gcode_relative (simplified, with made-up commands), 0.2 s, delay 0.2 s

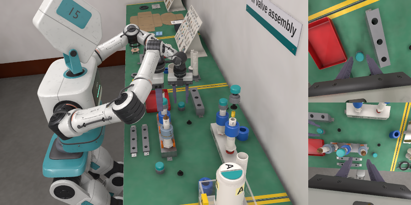R 414 -81 270, 0 -1 -100, -7 -100 1, 56. L 538 227 61, 0 0 -100, 99 -16 0, 52. Base. Camera 394 -1103 994, 0 82 -57, 99 -5 -8

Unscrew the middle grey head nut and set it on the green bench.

T1 G91 G1 X6.4 Y30.1 Z-11.7 A0.3 B0.3 C-4.9 S55.8
